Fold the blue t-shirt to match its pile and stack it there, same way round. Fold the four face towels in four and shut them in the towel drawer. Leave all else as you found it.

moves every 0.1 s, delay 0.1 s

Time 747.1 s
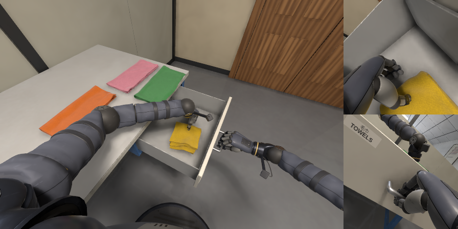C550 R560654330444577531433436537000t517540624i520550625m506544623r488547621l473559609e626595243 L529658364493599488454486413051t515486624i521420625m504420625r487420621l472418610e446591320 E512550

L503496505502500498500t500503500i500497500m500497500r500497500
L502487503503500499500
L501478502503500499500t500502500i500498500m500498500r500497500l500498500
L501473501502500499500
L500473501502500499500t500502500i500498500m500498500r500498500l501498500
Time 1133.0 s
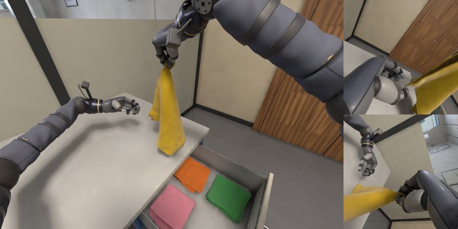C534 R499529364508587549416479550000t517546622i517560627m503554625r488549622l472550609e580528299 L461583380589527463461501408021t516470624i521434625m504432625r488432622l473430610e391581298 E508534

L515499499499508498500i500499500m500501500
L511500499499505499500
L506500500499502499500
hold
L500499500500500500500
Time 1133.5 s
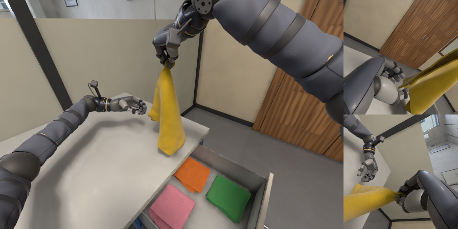C534 R499529364508587549416479550000t517546622i517560627m503554625r488549622l472550609e580528299 L467582380585524453452501412024t515472624i521434625m504433625r488433622l473431610e400582304 E508534

hold
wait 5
L500500499
hold
hold
L500500500
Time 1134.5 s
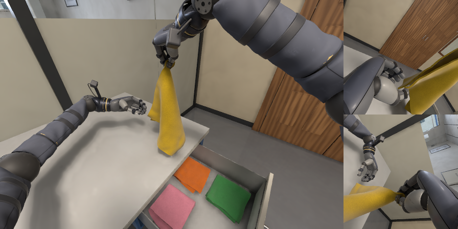C534 R499529364508587549416479550000t517546622i517560627m503554625r488549622l472550609e580528299 L467582380585524453452501412024t515472624i521434625m504434625r488433622l473431610e400582304 E508534

hold
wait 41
L502500495r500499500
L504501491t500501500i500499500m500499500l500499500
L505501489
L506501489
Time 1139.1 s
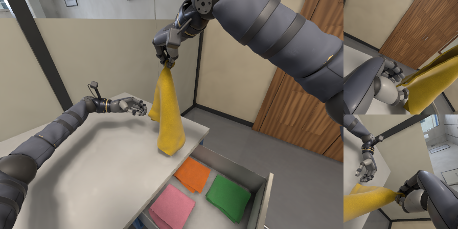C534 R499529364508587549416479550000t517546622i517560627m503554625r488549622l472550609e580528299 L468583378585524453452501412025t515473624i521433625m504433625r488433622l473431610e398582303 E508534

L507501491
L507502494
L507502495
L507501495r500502500l500502500
L508501495t501496500i500502500m500501500r500505500l500505500
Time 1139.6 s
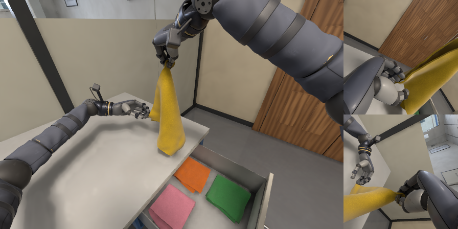C534 R499529364508587549416479550000t517546622i517560627m503554625r488549622l472550609e580528299 L472584374585524453452501412026t515473624i521433625m504433625r488432622l473430610e396584300 E508534

L509502496t500499500i500501500r499500500l500501500e498499499
L509502496t500497500i500501500r500503500l500504500
L508501497t500502500r500498500l500498500
L505501498
L502500499
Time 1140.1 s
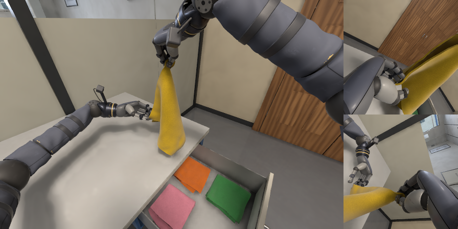C534 R499529364508587549416479550000t517546622i517560627m503554625r488549622l472550609e580527299 L477584372585524453452501412023t515472624i521434625m504434625r488435622l473433610e395584299 E508534

Lr500499500
hold
hold
hold
hold
L499500496i500499500m500499500r500499500l500499500
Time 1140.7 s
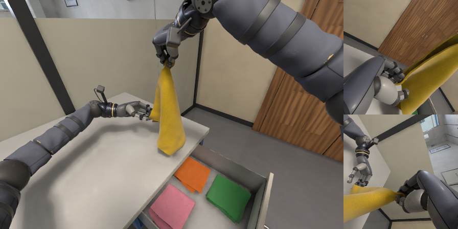C534 R499529364508587549416479550000t517546622i517560627m503554625r488549622l472550609e580527299 L477584372585524453452501412024t515473624i521434625m504434625r488433622l473432610e395584299 E508534

L499500493
L501500494
L503501495
L505501496
L506501497
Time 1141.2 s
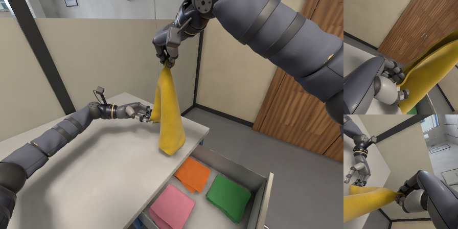C534 R499529364508587549416479550000t517546622i517560627m503554625r488549622l472550609e580527299 L477584369585524453452501412025t515473624i521433625m504433625r488432622l473431610e393585298 E508534

L507501497
L507501497
L507500498
L507500498
hold
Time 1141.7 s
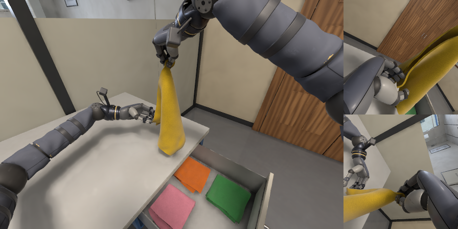C534 R499529364508587549416479550000t517546622i517560627m503554625r488549622l472550609e580527299 L481585368585524453452501412025t515473624i521433625m504433625r488432622l473431610e394585298 E508534

hold
hold
L500500500
hold
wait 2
L501500498500495500500
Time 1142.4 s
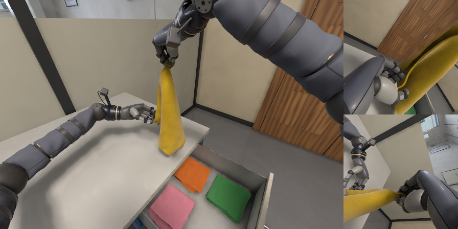C534 R499529364508587549416479550000t517546622i517560627m503554625r488549622l472550609e580527299 L482585368585524453452501412025t515473624i521433625m504433625r488432622l473431610e394585298 E508534

L501500497500490500500t500501500l500499500
L500499496500488500500
L501499496500488500500
L502501497500488500500
L502500497500488500500
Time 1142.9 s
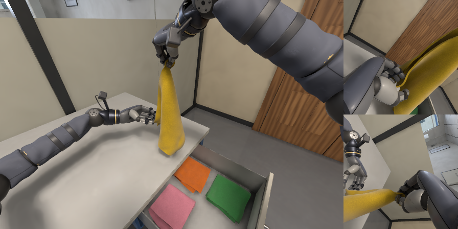C534 R499529364508587549416479550000t517546622i517560627m503554625r488549622l472550609e580527299 L483585367592524470469500405026t515474624i521433625m504433625r488432622l473430610e388585292 E508534

L502500497500487500500
L502499498500487500500r500502500l500502500e487483491
L502499498500487500500t501496500i500502500m500501500r500505500l500506500
L503500498500488500500t500499500i500501500r500500499l500501500
L506500498500491500500t500497500i500502500r500504500l500504500e495460505
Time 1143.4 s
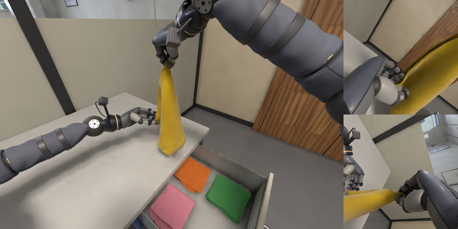C534 R499529364508587549416479550000t517546622i517560627m503554625r488549622l472550609e580527299 L484585366597524493493500400024t515472624i521434625m504433625r488435622l472433610e381577287 E508534

L505499498500494500500t500502500i500499500r500497500l500497500e499456509
L499499499500496500500e500458506
Re501499499 L500500497499497499500e503464505
L501501498499496500500e507469507
L499501500500495501500t500499500i500501500m500501500r500501500l500501500e508470506
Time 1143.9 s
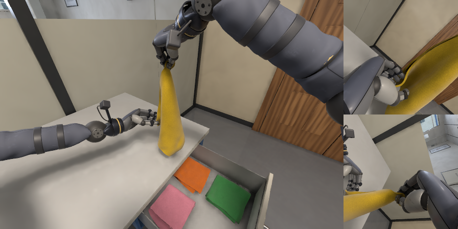C534 R499530364508587549416479550000t517546622i517560627m503554625r488549622l472550609e581527299 L485585366597522503503500400025t515473624i521433625m504434625r488433622l472431610e381556290 E508534

L499501501500493501500t500497500r500506500l500505500
L500501501500490500500t500499500i500502500m500502500r500502500l500502500
L502501500500488500500t500497500m500501500r500505500l500505500e512479508
L503501499500488501500t501490498i500506499m500503499e508487506
L503500499499489500500t500500501i500501500m500499500r500501500l500501500
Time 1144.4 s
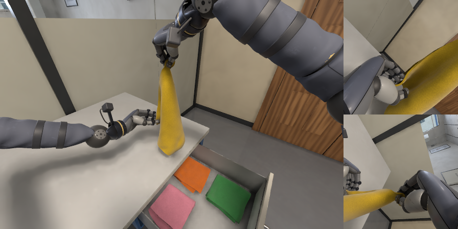C534 R499529364508587549416479550000t517546622i517560627m503554625r488549622l472550609e580527299 L485585367595523520520501402020t515471624i521435625m504435625r488438622l472436610e386541293 E508534

L502500500499489500500t500494499i500504499m500502500r500502500l500502500
L502500500500493500500t499503501i500499501m500501501r500498500l500498500e506495505
Lt500496499i500502500m500501500r500502500l500502500
Lt500503501i500499501r500498500l500498500
L500500500500500500500i500499500
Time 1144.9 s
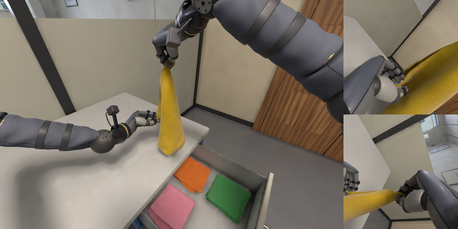C534 R499529364508587549416479550000t517546622i517560627m503554625r488549622l472550609e580527299 L486585367592523532532500405013t515466623i521439625m504437625r488439622l472437610e389538296 E508534

L500500500
Lr500499500
hold
hold
hold
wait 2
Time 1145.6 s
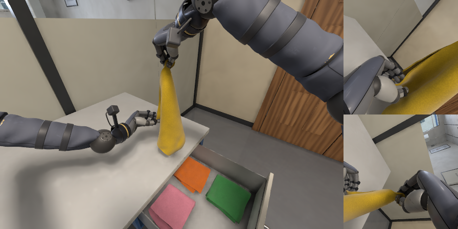C534 R499529364508587549416479550000t517546622i517560627m503554625r488549622l472550609e580527299 L486585367592523532533500405017t515469624i521437625m504437625r487437622l472435610e389538296 E508534

hold
L503500502500496500500t500499500r500505500l500505500
L505500503500493500500t500493498i500503499m500501500e510499509
L505501503500494500500t500497500i500503500m500503500r500503500l500503499e506503507
L502501502500497500500t500497500i500504500m500504500r500503500l500502499e503505504
L500500502500498500500t500499501i500503501m500504501
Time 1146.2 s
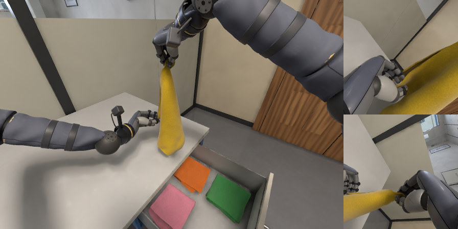C534 R499529364508587549416479550000t517546622i517560627m503554625r488549622l472550609e580527299 L487585369589523539540500408011t515465624i521440625m504439625r487441622l472440609e391538299 E508534

L500500502500498500500t500497500i500504500m500504500r500505500l500504500
L501500502t500496500i500505500m500505500r500506500l500504500e505495503
L501500502500499500500t500496500i500506500m500505500r500506500l500504500e506492503
Lt500496500i500505500m500505500r500506500l501505500
Lt500495500i500507499m500505500r500505500
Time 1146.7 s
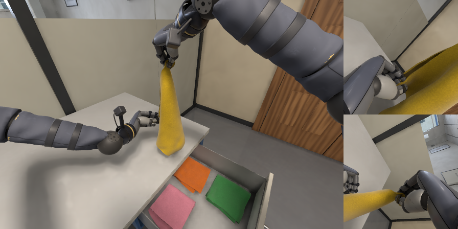C534 R499529364508587549416479550000t517546622i517560627m503554625r488549622l472550609e580527299 L487586370588523541542500409002t515462625i521445626m504445626r487449622l472445609e394537300 E508534

Lt500493499i500507498m500506499l500505500
Lt500495499m500506499l500504500
Lt501486495i499508497m500504498
Lt502473489i498514494m501507495
Lt504463482i497520491m501510494
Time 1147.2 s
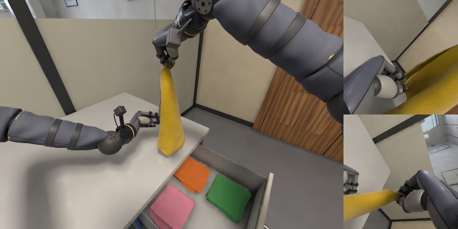C534 R499530364508587549416479550000t517546622i517560627m503554625r488549622l472550609e580527299 L487586370588523541542500409000t515462625i522448626m504448626r487453622l472451609e394537300 E508534

Lt504464482
hold
hold
hold
hold
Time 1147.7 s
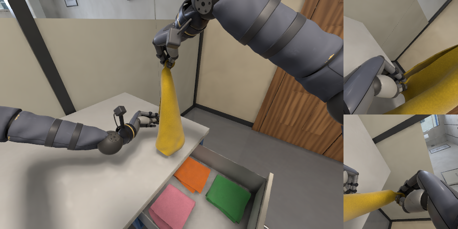C534 R499529364508587549416479550000t517546622i517560627m503554625r488549622l472550609e581527299 L487586370588523541542500409000t515460625i521448626m503449626r487453622l473451609e394537300 E508534

L501500500
hold
hold
hold
hold
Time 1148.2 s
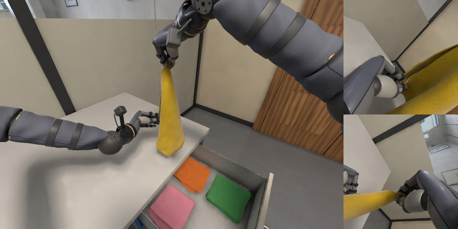C534 R499529364508587549416479550000t517546622i517560627m503554625r488549622l472550609e581527299 L488586370588523541542500409000t515460625i521448626m503449626r487453622l473451609e394537300 E508534

hold
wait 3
R500500500500501500500 L500500500500501500500
L499500500500503500500
R500499500500501500500 L498499501500506500500e489510493
R500499499499502501500 L497499501500508500500
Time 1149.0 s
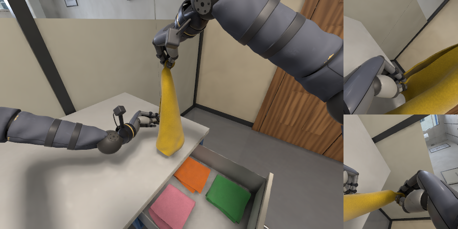C534 R499529364508587549416479551000t517546622i517560627m503554625r488549622l472550609e580527299 L488586370590523538539500408000t515460625i521448626m503449626r487453622l473451609e393537300 E508534

R500500499499503501500 L496500501500510500500
R500500500499503501500 L496499501500511500500
R500500500498503501500 L495499501500512501500
R500500499498504502500 L495498501500512501500
R500500499499504502500 L495499501500512500500
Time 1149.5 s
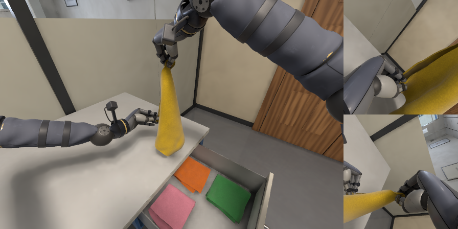C534 R499529364509588546420479556000t517546622i517560627m503554625r488549622l472550609e579526299 L486585370595524519520500402000t515460625i521448626m503449625r487453622l473451609e386544295 E508534

R500500499499504502500 L496499501500512500500
R500499499499504501500 L497499501500511501500
R500500499499503501500 L496499501500508501500
R500500499499503501500 L496499501500506501500
R501500499499504502500 L496498501501506501500e500538494
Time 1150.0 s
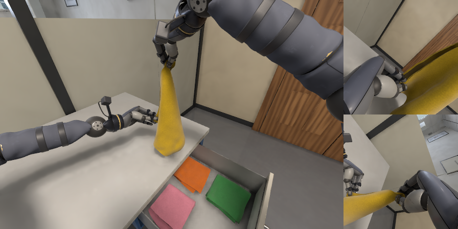C534 R499529364509589544424478562000t517546622i517560627m503554625r488549622l472550609e579526298 L484585370597526501501500400000t515460625i521448626m503449625r487453622l473451609e381561290 E508534

R501499499499505502500 L495497502501509501500
R501499498498505502500 L493497502500511501500
R500500498498506503500 L494495501500512500500
R500500498498507503500 L495496502501512501500
R501500497498508503500 L495496502501512502500
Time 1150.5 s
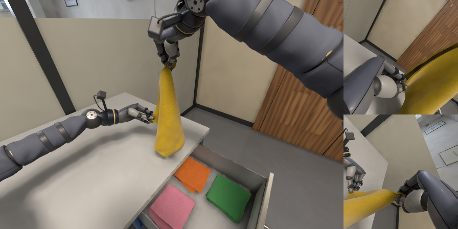C534 R499530363510591540432476570000t516546622i517560627m503554625r488549622l472550609e579525298 L480584370595528483482500402000t515460625i521448626m503449625r487453622l473451609e383577289 E508534

R501500497498509504500 L493495502501512502500
R501501497498510504500 L492494502501512502500
R501501496498510504500 L492494502501512502500
R501501496498510505500 L492494501501510503500
R501500495498511505500 L492494501502509504500
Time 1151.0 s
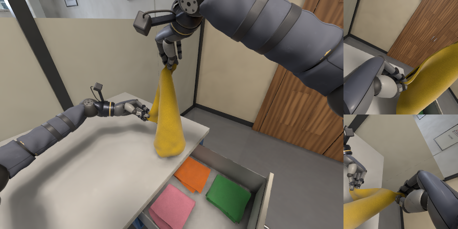C534 R500530361509593535447475581000t516546622i517560627m503554625r488549622l472550609e577523298 L476581370587532463460501408000t515460625i521448626m503449625r487453622l473451609e388579295 E508534

R502500494499511505500 L491493502503508504500
R502501493499511505500 L492492502505507504500
R502502493499511505500 L492491501506506504500
R502502492499511505500 L492490501507505505500
R502502491499511505500 L492489501508505505500
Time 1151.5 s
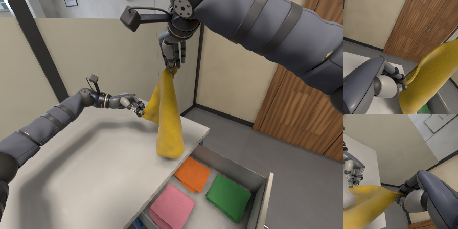C534 R500531357507595531468473591000t516546622i517559627m503554625r488549622l472550609e577522297 L471578371579542455448504414000t515460625i521448626m503450625r487453622l473451609e392576299 E508534

R502502490499511505500 L492488501508504505500
R503503490500511505500 L492488501509504505500
R503503490500511505500e501495497 L492488501510503505500
R503503489500511504500 L493487501510502505500
R503504488501511504500 L492487500510501505500
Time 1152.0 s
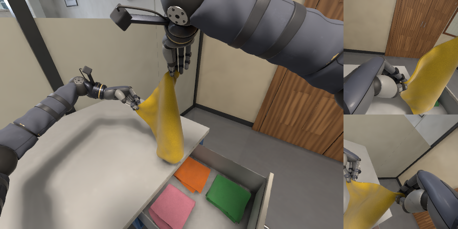C534 R502533352503596529491471595000t516546622i517559627m503554625r488549622l472550609e577520296 L466572372571557458442513420000t515459625i521448626m503450625r487453622l473451609e392572301 E508534

R502505489501511504500 L492486499510501506500
R502505489501511503500e497494498 L493486499510500506500
R502505489501511502500e496487494 L494486499511499506500
R502506489501511502500e496484491 L495486498511498506500
R501507488501511502500e495484491 L495485498510497506500e492488494
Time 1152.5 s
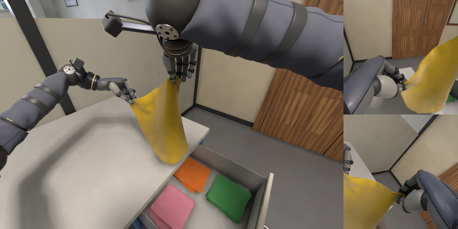C534 R503536346504595531513469594000t516546622i517559627m503555625r488549622l472550609e576517295 L462565372564571471440522423000t515459625i521448626m503450625r487453622l473451609e390567300 E508534

R501508489501510501500e495484491 L495486498509497506500
R502509489501509501500e494484490 L495486498510497506500
R502510489501509501500e494484490 L496486498510497507500
R502511490501509501500e492485490 L497485498509497507500
R502512490501509501500e491487492 L497485497509497507500
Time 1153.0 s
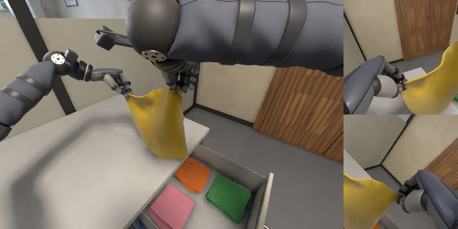C534 R504541340507594532531467589000t516546622i517559627m503555625r488549622l472550609e574508290 L459558372555583489441529424000t515459625i521447626m503450625r487453622l473451609e386562296 E508534

R501513490501508500500e491491494 L497487497509496507500
R501512491500507500500e491492494 L498488498509496506500
R501510492500506500500e492492494 L499489498508497505500
R501508494501505500500e493494496 L499491498506498505500
R501506495500504500500e495497499 L499493498504498504500i498521490
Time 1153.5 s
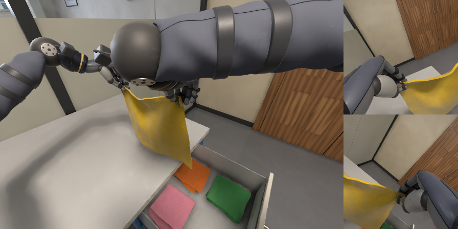C534 R505547335511594533543466584000t516546622i517559627m503555625r488549622l472550609e569503286 L457551371545589506442534426000t516459625i521447626m503450625r487453622l473451609e384557294 E508534

R500504497e497499500 L499496499503499502500
R500502499500501500500 L500498500
hold
hold
hold
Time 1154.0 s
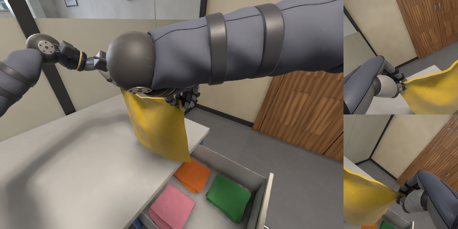C534 R505549334512594532545466582000t516546622i517559627m503555625r488549622l472550609e567502285 L457550371543590509442535426000t515459625i521447626m503449625r487453622l473451609e383556293 E508534

hold
hold
hold
hold
hold
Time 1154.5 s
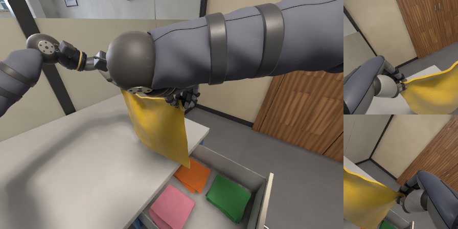C534 R505549334512594532545466582000t516546622i517559627m503555625r488549622l472550609e567502285 L457550371543590509442535426000t515459625i521447626m503449625r487453622l473451609e383556293 E508534

hold
hold
hold
hold
hold
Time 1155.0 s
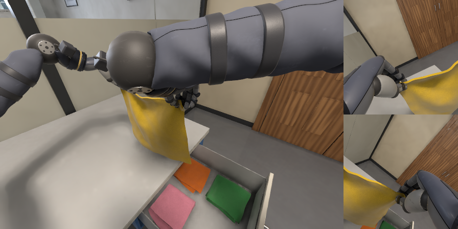C534 R505549334512594532545466582000t516546622i517559627m503555625r488549622l472550609e567502285 L457550371543590509442535426000t515459625i521447626m503449625r487453622l473451609e383556293 E508534

hold
hold
hold
hold
hold
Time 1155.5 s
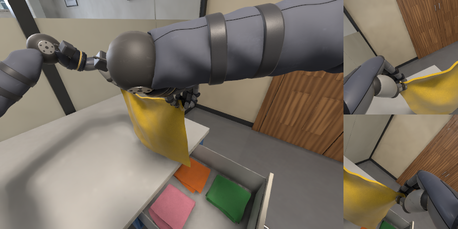C534 R505549334512594532545466582000t516546622i517559627m503555625r488549622l472550609e567502285 L457550371543590509442535426000t515459625i521447626m503449625r487453622l473451609e383556293 E508534

hold
hold
hold
hold
hold
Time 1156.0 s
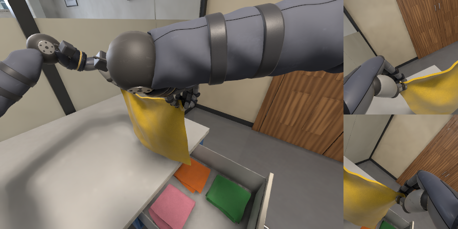C534 R505549334512594532545466582000t516546622i517559627m503555625r488549622l472550609e567502285 L457550371543590509442535426000t515459625i521447626m503449625r487453622l473451609e383556293 E508534

hold
hold
R499500499 L499499499
R499500498 L498499498
R498500497 L497500498
